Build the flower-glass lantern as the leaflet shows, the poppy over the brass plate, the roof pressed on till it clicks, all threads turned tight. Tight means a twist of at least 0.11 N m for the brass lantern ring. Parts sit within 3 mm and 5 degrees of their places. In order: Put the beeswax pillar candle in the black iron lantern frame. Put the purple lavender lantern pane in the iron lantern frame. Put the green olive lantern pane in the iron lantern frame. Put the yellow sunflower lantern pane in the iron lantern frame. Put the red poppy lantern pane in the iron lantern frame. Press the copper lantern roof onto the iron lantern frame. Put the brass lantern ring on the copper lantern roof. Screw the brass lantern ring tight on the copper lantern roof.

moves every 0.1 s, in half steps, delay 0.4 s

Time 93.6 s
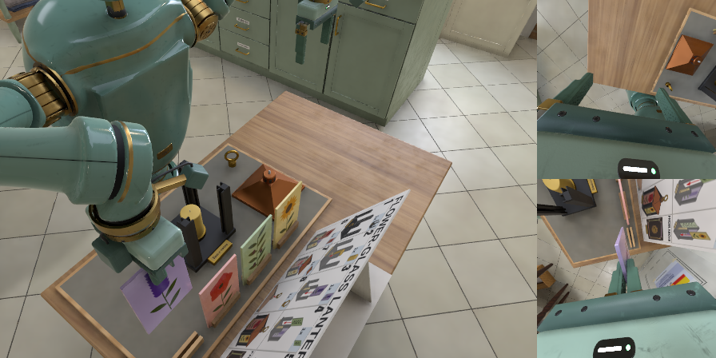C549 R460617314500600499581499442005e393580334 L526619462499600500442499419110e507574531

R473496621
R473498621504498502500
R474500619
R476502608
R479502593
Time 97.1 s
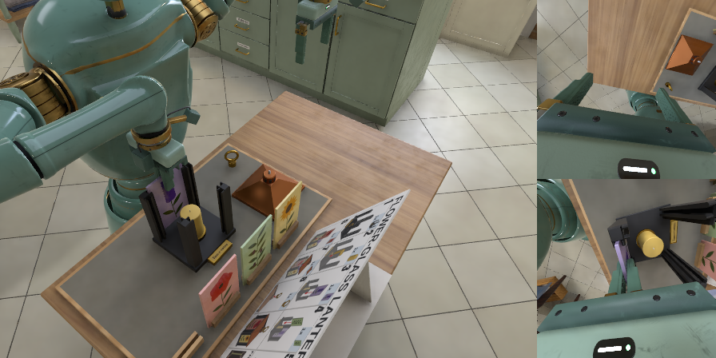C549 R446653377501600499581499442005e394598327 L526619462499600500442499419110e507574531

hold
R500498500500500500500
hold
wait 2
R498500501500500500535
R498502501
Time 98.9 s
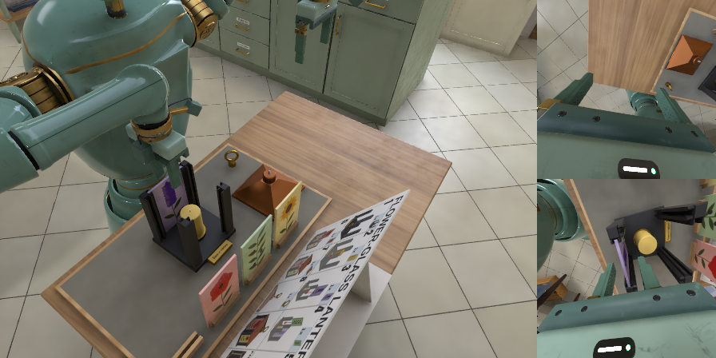C549 R453641373500600499581499442040e396592329 L526619462499600500442499419110e507574531

R597514439
R591516444500500497500
R577516452
R560514460
R540514473
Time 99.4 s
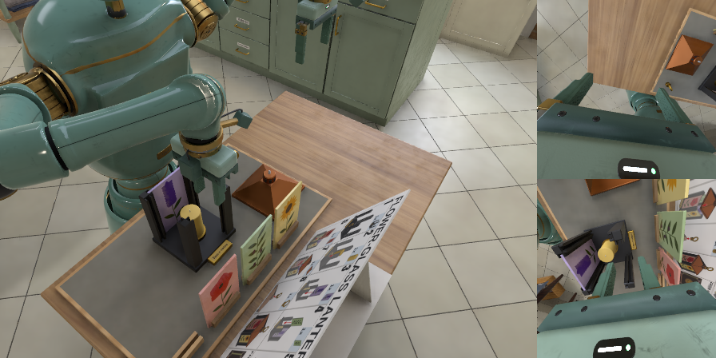C549 R477641358499600500581501442040e411591335 L526619462499600500442499419110e507574531

R522514486
R508508494
R502502499
hold
hold
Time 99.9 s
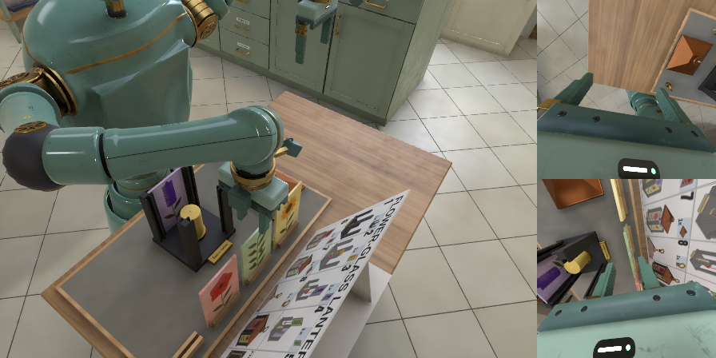C549 R494645348499600501581501442040e422594341 L526619462499600500442499419110e507574531

hold
R498518501500500500484
R497538502
R497546502
R498544501
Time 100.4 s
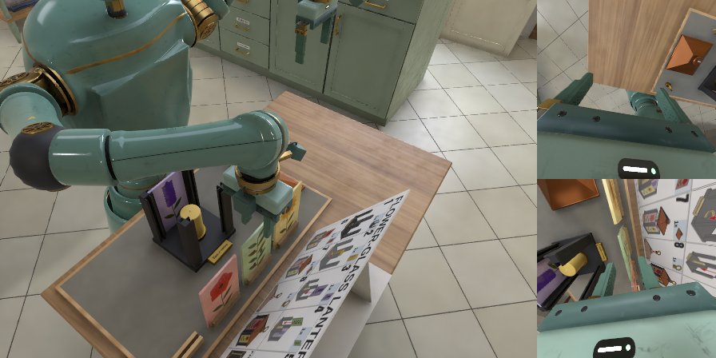C549 R495646347500600500581500442040e423594341 L526619462499600500442499419110e507574531

R500534500
R498524501
R498512501
hold
hold
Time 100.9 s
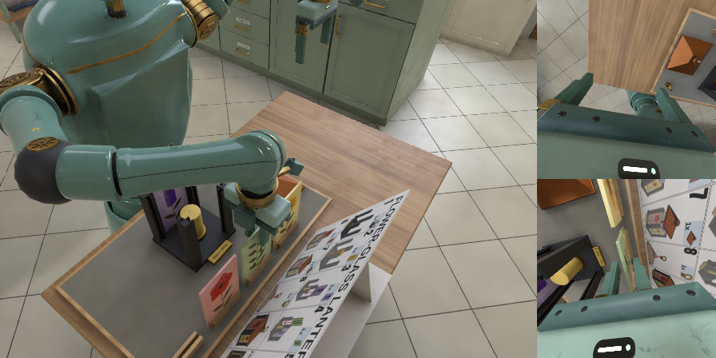C549 R494657347500600501581501442024e423600339 L526619462499600500442499419110e507574531

hold
R500498500497500500476
hold
R498500501500500500500
hold
R498484501
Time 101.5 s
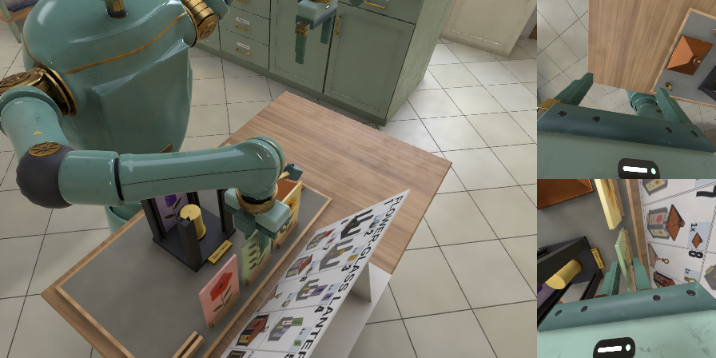C549 R494659347500600500581500442006e423601338 L526619462499600500442499419110e507574531

R498454501
R498420501
R500394503
R500382503
R498380501
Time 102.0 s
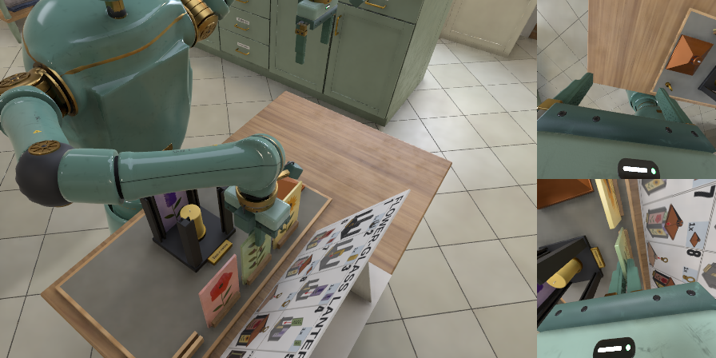C549 R494655347500600500581500442005e422598339 L526620462499600500442499419110e507574531

R488394504500512500500
R469416509500534500500
R450444511500552500500
R434468513500564500500
R426482515501572502500
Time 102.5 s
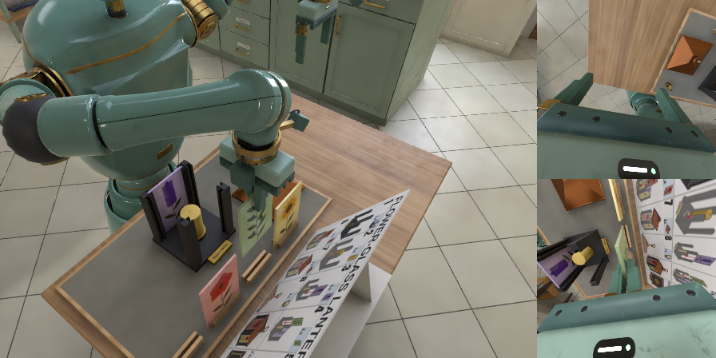C549 R493625348500600500579500439005e422582346 L526620462499600500442499419110e507574531

R424488517501574502500
R422492518501574502500
R421496519501572502500
R422498518501572502500
R426498515501572502500
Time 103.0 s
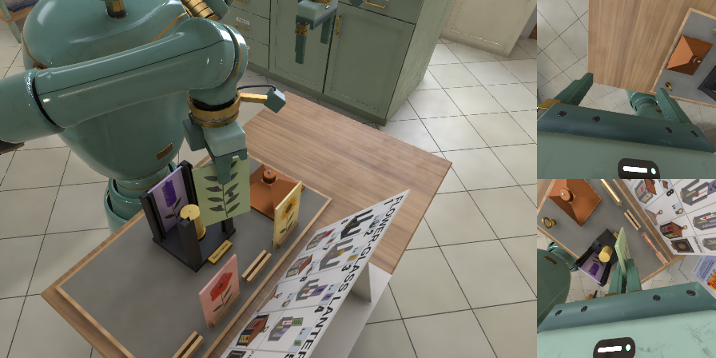C549 R476616351500600500530500405005e407578340 L526619462499600500442499419110e507574531

R433498515501566502500
R446500512500556500500
R461500508498544501500
R473500508500530503500e488514491
R484500505501516502500e495512494
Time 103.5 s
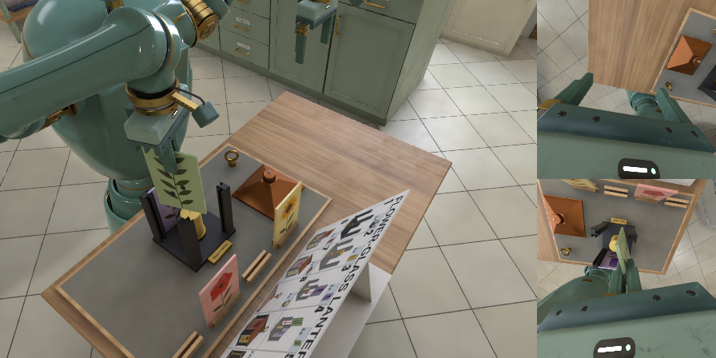C549 R455615356500600500459501409005e391581333 L526619462499600500442499419110e507574531

Re496504498
R498498501500502500500
hold
hold
hold
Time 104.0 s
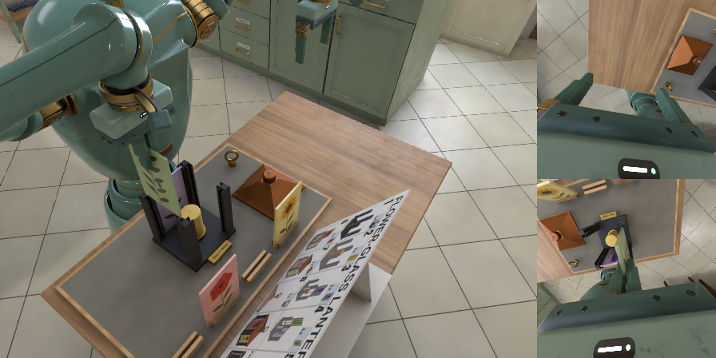C549 R450615357500600501442500419005e387584331 L526620462499600500442499419110e507574531

R500508500499498498500
R501516502497498500500
R501520502497500500500
R498522501
R498536501
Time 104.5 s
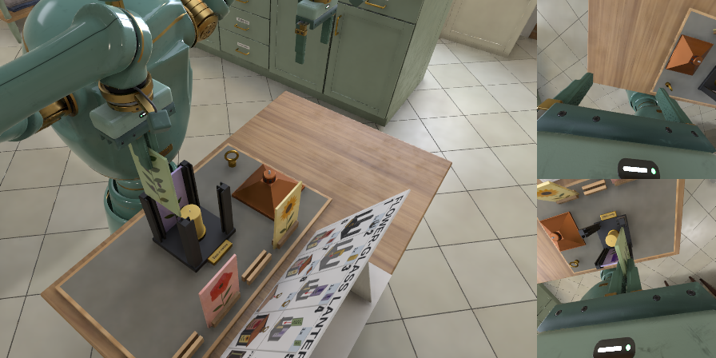C549 R450616357500600500442500418005e387584331 L526619462499600500442499419110e507574531

R500552500
R500566500
R500574500
R500576500
R500576500
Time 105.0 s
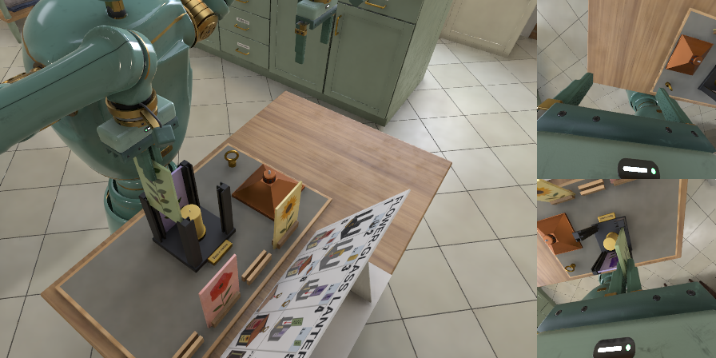C549 R450626357500600499442499419005e387589329 L526619462499600500442499419110e507574531

R502568499
R503558500
R501542502
R501528502
R501518502
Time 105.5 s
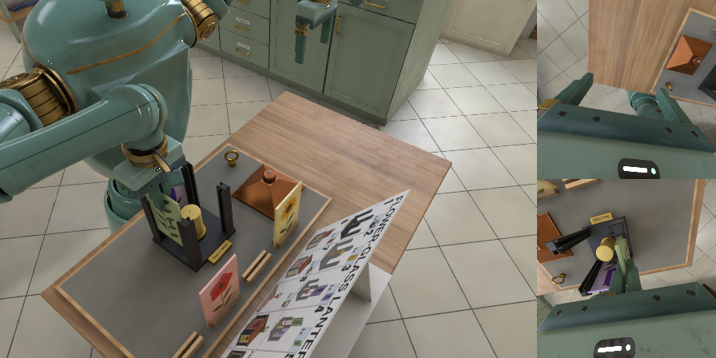C549 R450647357500600499442499418005e386601325 L526619462499600500442499419110e507574531

R501514502
R501508502
hold
hold
R500498500500500500500
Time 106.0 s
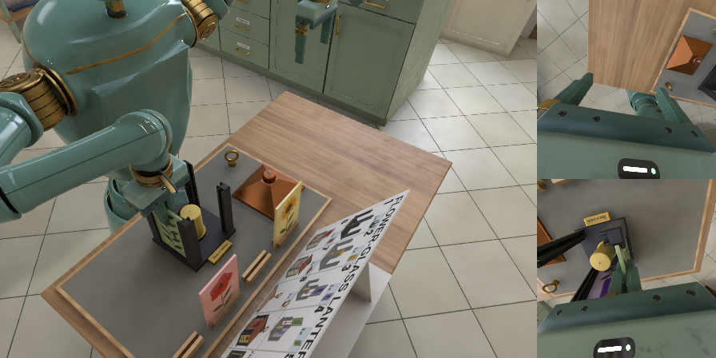C549 R450655357500600499442500419005e386605324 L526619462499600500442499419110e507574531

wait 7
R500500500500500500535
hold
R501502502
hold
R498494501499500498500
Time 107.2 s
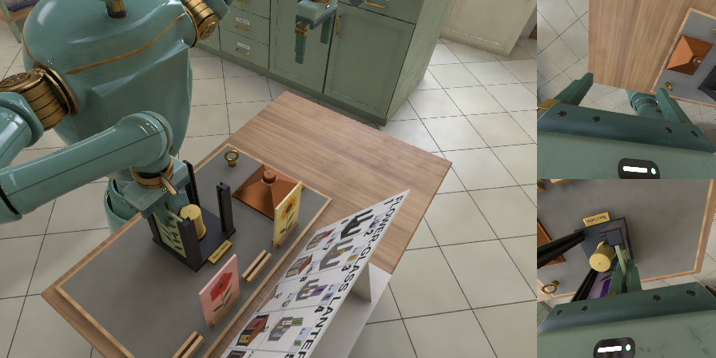C549 R450655357500600499442500418010e386605325 L526619462499600500442499419110e507574531

R497466502
R502438503500496500500
R526428507500478500500
R551436513500458500500
R576460516500440500500
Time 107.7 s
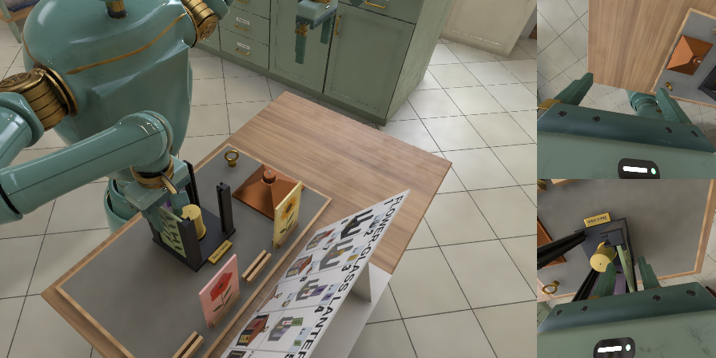C549 R450651357501600499442500418040e386604325 L526619462499600500442499419110e507574531

R592484520500430500500
R601498522500426500500
R606506521502424499500
R607510523502426499500
R606512521500426497500
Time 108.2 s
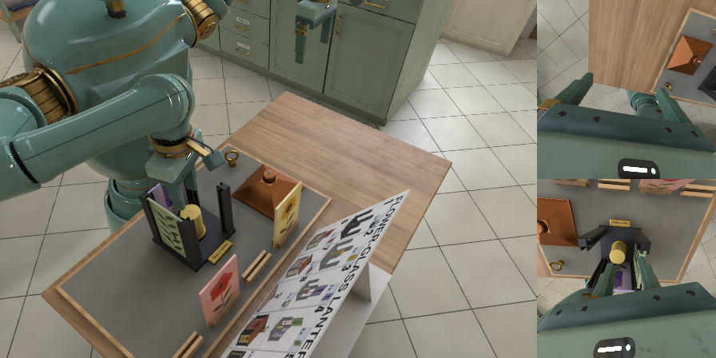C549 R466639361500600499482500402040e401594330 L526619462499600500442499419110e507574531

R603514521500426497500
R597516520499430498500
R582514517499438498500
R563512512500450497500
R538512506500466497500
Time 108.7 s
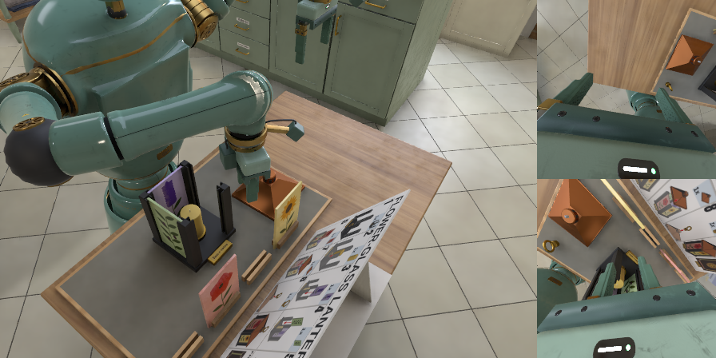C549 R495642367499600501551501414040e427592345 L526619462499600500442499419110e507574531

R520512502499482498500
R508508501499492498500
hold
hold
hold
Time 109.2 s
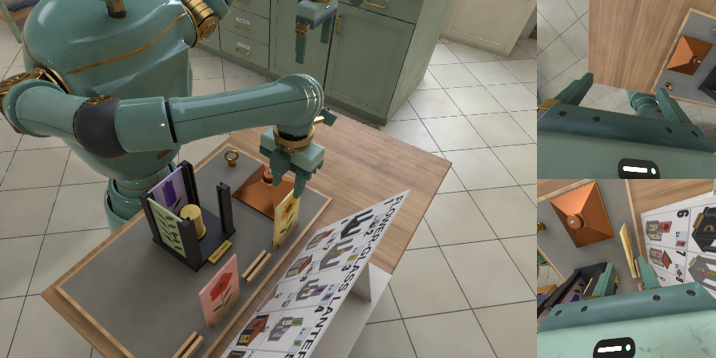C549 R510646369499600500581501441040e439594357 L526619462499600500442499419110e507574531

hold
R500518500499502498484
R500538500
R499546498
R499544498
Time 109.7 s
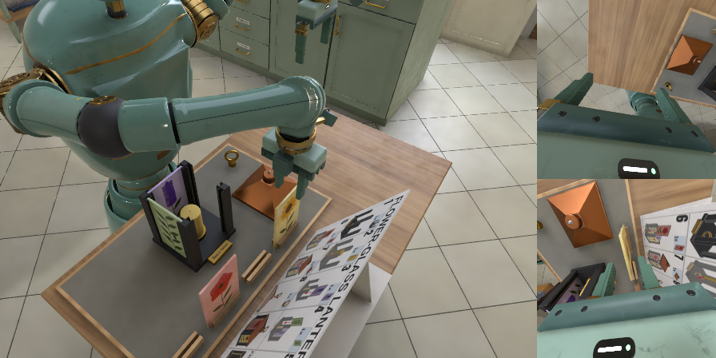C549 R510646370499600500582501442040e439594357 L526619462499600500442499419110e507574531

R498536501
R498524501
hold
R500502500
hold
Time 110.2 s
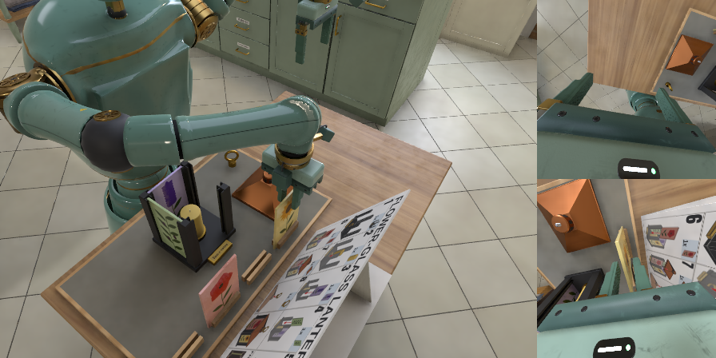C549 R510657370500600500581500442024e440600355 L526619462499600500442499419110e507574531

hold
R497498500500500500476
hold
hold
hold
R500494500
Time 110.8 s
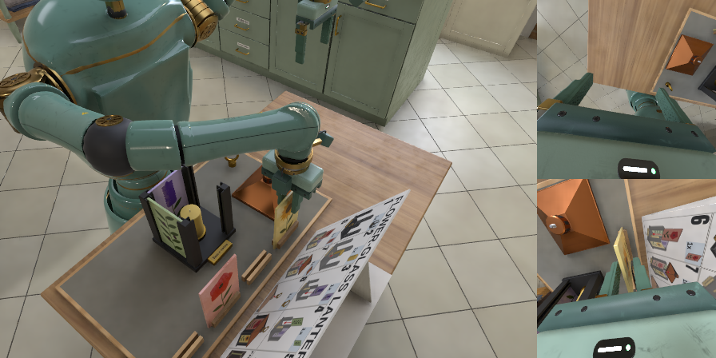C549 R511659369500600500581500442021e440601354 L526619462499600500442499419110e507574531

R498470501
R498440501
R492410503499508498500
R482394506500518500500
R469390509500534500500
R456396512500548500500
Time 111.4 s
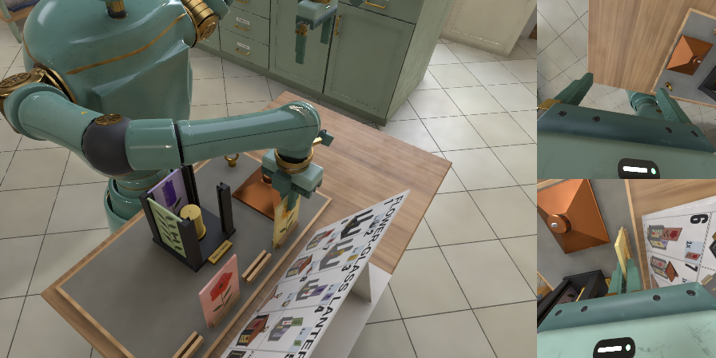C549 R510655369500600500581500442005e439598355 L526620462499600500442499419110e507574531

R440408514501558502500
R430422517501566502500
R426438520501570502500
R425452521501572502500e451482470
R424466519501572502500
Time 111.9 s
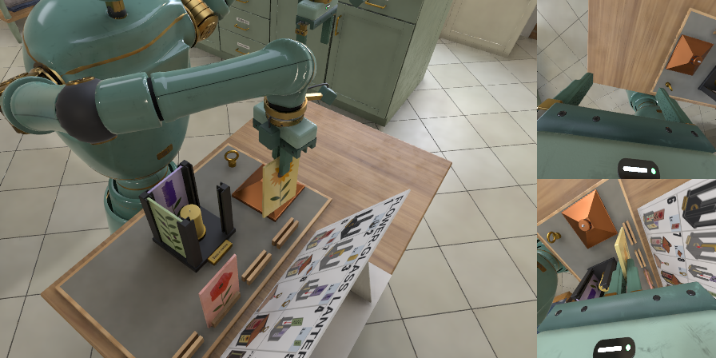C549 R503627371501600499560499420005e431581355 L526620462499600500442499419110e507574531

R425476518501570502500
R428486518500568503500
R432494518500566503500
R443502514501558502500
R456510509501548502500
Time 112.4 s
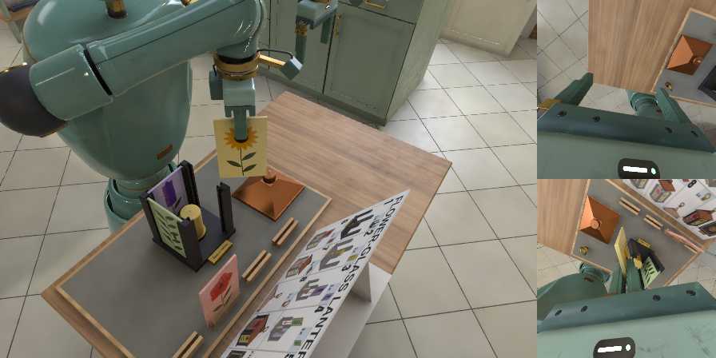C549 R481613377501600500491500400005e417576347 L526620462499600500442499419110e507574531

R472514507501532502500
R484514505500518500500
R492508503500510500500
R496502501
hold
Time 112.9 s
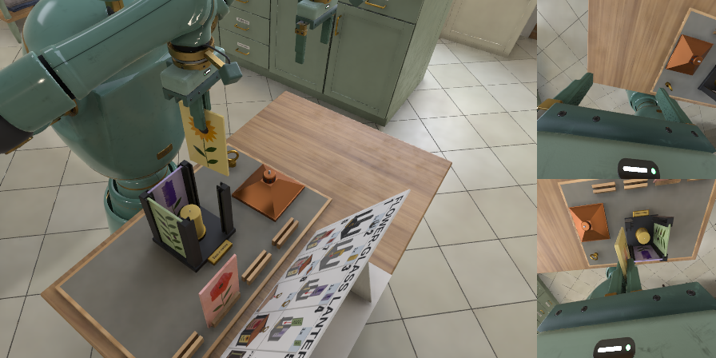C549 R468613380500600500447500415005e410579341 L526619462499600500442499419110e507574531

hold
hold
R499506498498500501500
R499516496
R500520497498500501500
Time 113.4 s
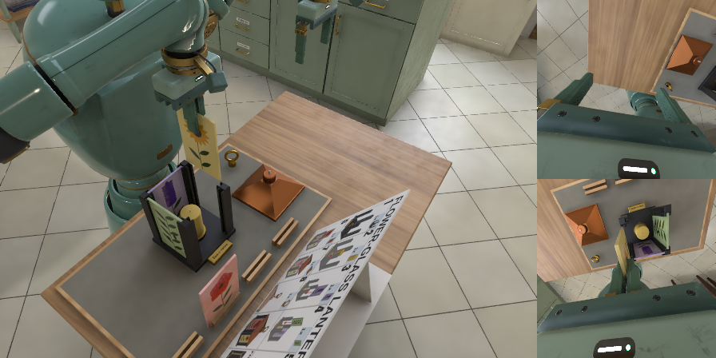C549 R466615380500600501442501419005e410580340 L526619462499600500442499419110e507574531

R499522498
R498534501
R497548500
R499564498
R499574498
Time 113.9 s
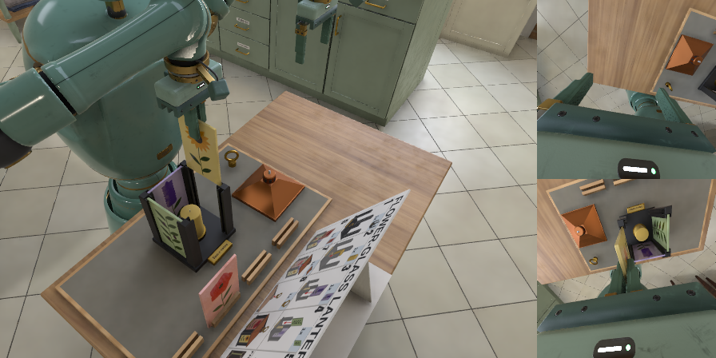C549 R466620380499600500442499419005e410582339 L526619462499600500442499419110e507574531

R499578498
R499578498
R498572497
R498562497
R499544498
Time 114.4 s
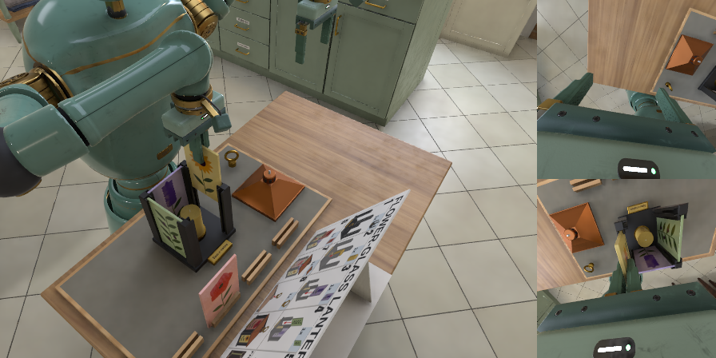C549 R466638380500600500442500419005e412594334 L526619462499600500442499419110e507574531

R500530497
R499520496
R499516496
R499510496
hold
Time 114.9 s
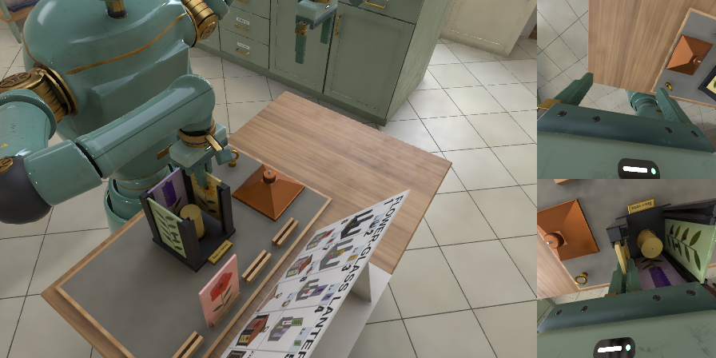C549 R466654380500600500442500419005e412603332 L526619462499600500442499419110e507574531

hold
R499500498500500500500
hold
hold
hold
R500498500
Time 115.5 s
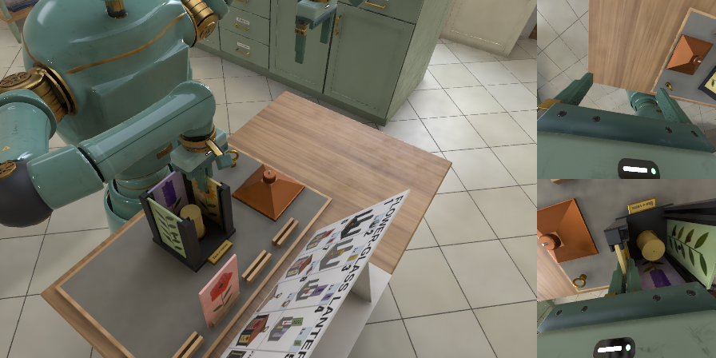C549 R466655380500600500442500419005e412604332 L526619462499600500442499419110e507574531

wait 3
R499498498500500500535
R499502498
R499504498498500501500
R499504498
R500500500498502501500
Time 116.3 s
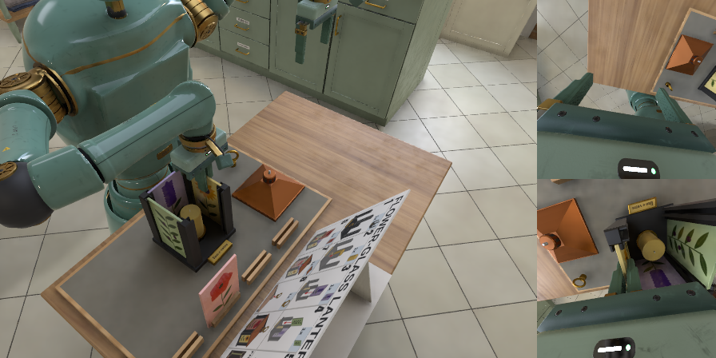C549 R466655379500600500442500419026e412604332 L526619462499600500442499419110e507574531

R500480500
R498450501
R501432489500512500500
R508432468500532500500
R512450445501552502500
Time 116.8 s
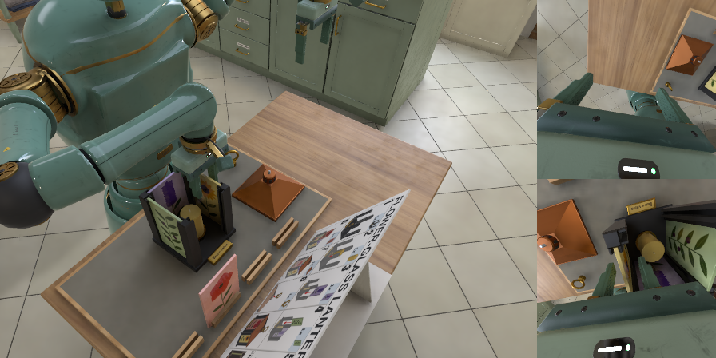C549 R466656379499600499441499419040e412603332 L526619462499600500442499419110e507574531

R518476425500566500500
R520494413500572500500
R521502407500574500500
R523508406499574498500
R523510406499574498500
